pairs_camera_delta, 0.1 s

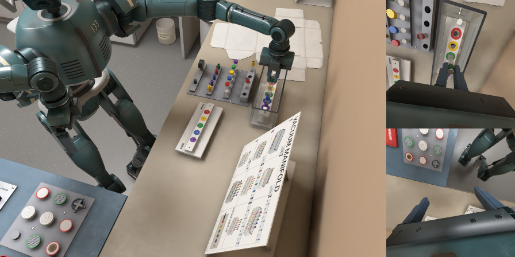R -328 8 876, 3 62 79, -15 -78 61, 110. L 296 -187 1186, 4 61 79, 95 23 -22, 15. Base. Camera 992, -4 -61 -79

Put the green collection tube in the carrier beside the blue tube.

R: position x=+0 y=+0 z=+0 | L: position x=+0 y=+13 z=+16 grip=-4 | base forward=+0 left=+0 turn_left=+0.0
